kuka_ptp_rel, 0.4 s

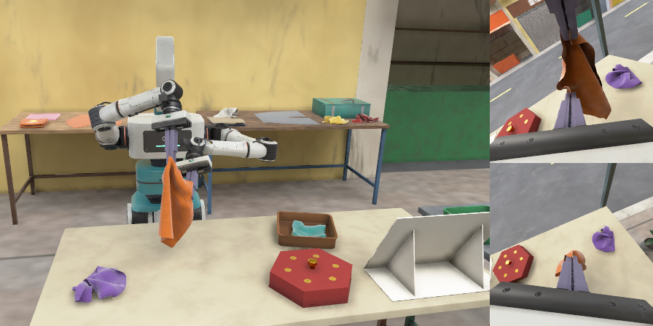R joints 117 5 -79 66 -103 100 91, 593 -19 1162, 57 -7 -82, -46 -85 -25, 2. L joints 90 32 -82 118 31 -78 58, 589 42 1036, 88 -20 -43, -35 -89 -29, 2. Torso joints 286. Base. Camera 2008 -117 1606, -93 23 -30, 23 97 4

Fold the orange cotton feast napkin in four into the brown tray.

R: PTP_REL {A1 -0.74, A2 3.04, A3 -0.84, A4 5.19, A5 0.48, A6 -1.27, A7 -14.02}
R: GRIP(0.0)
L: PTP_REL {A1 3.21, A2 2.16, A3 0.33, A4 -0.42, A5 7.47, A6 0.77, A7 -9.19}
L: GRIP(4.7)
